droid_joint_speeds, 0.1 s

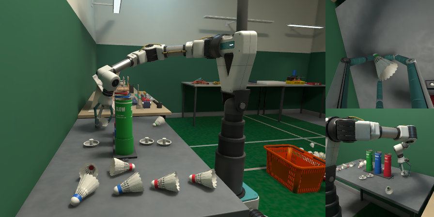R joints 91 38 -113 68 -107 64 89, 700 -324 27, 25 -28 -93, -60 71 -38, 35, tips 0 -25 199, 21 11 199, -21 11 200. Torso joints 318. Base. Camera 699 935 374, -29 -94 -20, -96 29 2

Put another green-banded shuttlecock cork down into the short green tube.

[0.02, 0.01, 0.00, 0.03, 0.00, 0.02, 0.01, 0.82, 0.000, 0.010, -0.002, 0.012, 0.000, 0.008, -0.012, -0.001, 0.008, 0.000, 0.000, 0.000, 0.00]
